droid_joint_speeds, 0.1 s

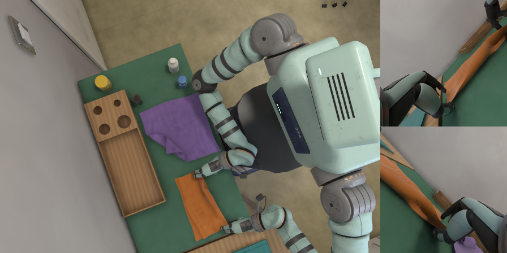R joints 45 10 -86 103 18 -125 139, 374 59 18, 47 0 -88, 88 -1 47, 13, tips 13 23 103, 13 61 105, 5 36 62. L joints 26 76 -82 133 -17 -82 137, 348 276 19, 47 0 -89, -89 0 -47, 14, tips 13 -22 103, 12 -61 105, 6 -36 62. Torso joints 282. Base. Camera 386 -3 1165, -4 -10 -99, -93 36 0

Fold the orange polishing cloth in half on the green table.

[0.00, 0.01, 0.02, 0.03, 0.01, -0.01, -0.02, 0.62, -0.005, -0.018, 0.002, 0.000, 0.000, 0.000, 0.000, 0.000, 0.000, 0.00, 0.03, 0.01, 0.04, 0.01, 0.00, 0.00, 0.65, 0.000, 0.000, 0.000, 0.000, 0.000, 0.000, 0.000, 0.000, 0.000, 0.000, 0.000, 0.000, 0.00]
